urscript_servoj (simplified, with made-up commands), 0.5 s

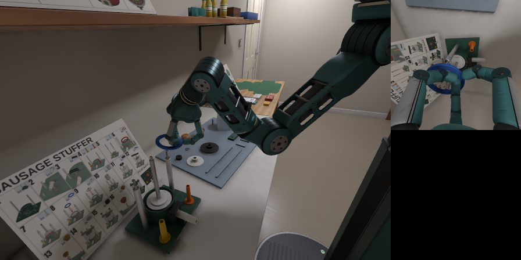R joints -39 41 102 -43 -108 -129, 527 262 1102, 22 12 -97, -81 57 -12, 6, tips 0 -6 136, 18 10 135, -7 4 137. Torso joints 729. Base. Camera 238 673 1414, 42 -77 -47, -89 -46 -5
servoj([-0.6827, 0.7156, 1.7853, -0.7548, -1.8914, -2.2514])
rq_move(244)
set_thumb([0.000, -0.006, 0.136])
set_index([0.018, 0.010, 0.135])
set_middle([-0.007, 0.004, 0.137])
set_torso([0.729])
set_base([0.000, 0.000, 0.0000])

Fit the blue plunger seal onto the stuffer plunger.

servoj([-0.7549, 0.8022, 1.5977, -0.7141, -1.7434, -2.1804])
rq_move(255)
set_thumb([0.000, 0.001, 0.131])
set_index([0.009, 0.005, 0.130])
set_middle([0.004, -0.002, 0.127])
set_base([0.000, 0.000, -0.0001])
